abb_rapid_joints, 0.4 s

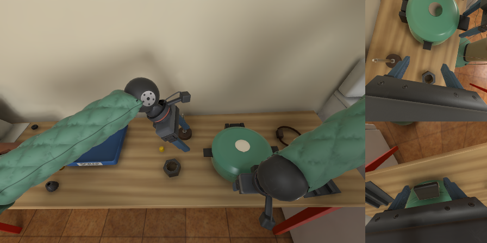R joints 130 11 -110 136 97 -62 119, 436 104 68, 26 0 -97, 0 100 0, 85. L joints 124 75 -110 126 123 -74 139, 572 301 157, 0 -48 -88, -100 0 0, 80. Torso joints 453. Camera 243 274 601, 67 6 -74, 1 -100 -7
T_ROB_R: MoveAbsJ [130.1,10.6,-110.4,135.5,97.4,-62.0,118.6], vmax, fine, tool0;
T_ROB_R: g_MoveTo 84.9;
T_ROB_L: MoveAbsJ [123.6,75.1,-109.6,126.3,122.6,-73.7,138.6], vmax, fine, tool0;
T_ROB_L: g_MoveTo 80.5;
Set_torso [453.5];

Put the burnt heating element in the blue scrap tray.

T_ROB_R: MoveAbsJ [133.3,14.0,-106.4,133.7,104.7,-65.1,112.4], vmax, fine, tool0;
T_ROB_L: MoveAbsJ [122.7,69.7,-108.4,124.4,124.3,-76.4,131.5], vmax, fine, tool0;
T_ROB_L: g_MoveTo 40.5;
